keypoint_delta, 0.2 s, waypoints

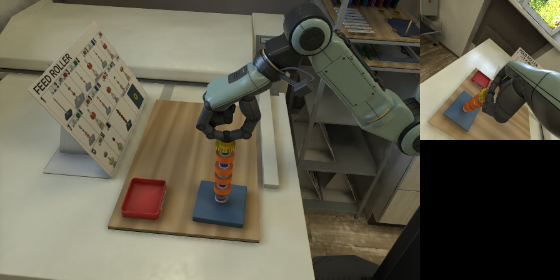R 47 441 540, 0 100 0, -100 0 3, 1, tips 24 41 128, 25 68 129, 8 54 76, -14 52 67. Base. Camera 663, 2 64 77, 100 -3 0

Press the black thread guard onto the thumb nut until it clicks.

R500506499496500500505500500t504515494i502488495m500500500r500500500 B500500500
